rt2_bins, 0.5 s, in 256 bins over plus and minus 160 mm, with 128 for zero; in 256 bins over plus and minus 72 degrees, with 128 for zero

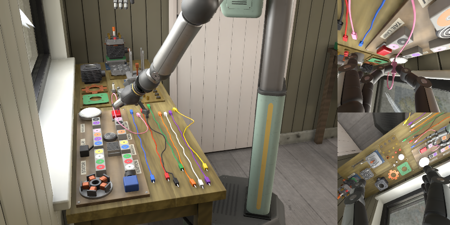R 546 39 454, 0 0 -100, 0 100 0, 126, tips 0 -75 145, 23 74 147, 0 74 147, -23 74 147. L 480 367 102, 67 -34 -66, 44 90 -2, 5, tips 0 13 144, 23 -85 142, 0 -9 145, -23 -80 145. Base. Camera -32 1587 686, 22 -88 -43, -97 -24 -1

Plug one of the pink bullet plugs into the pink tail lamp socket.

0 128 128 128 128 128 128 0 128 128 128 128 128 128 128 128 128 128 128 128 129 127 115 127 128 129 255 128 139 136 128 130 129 128 114 141 128 131 129 128 128 128
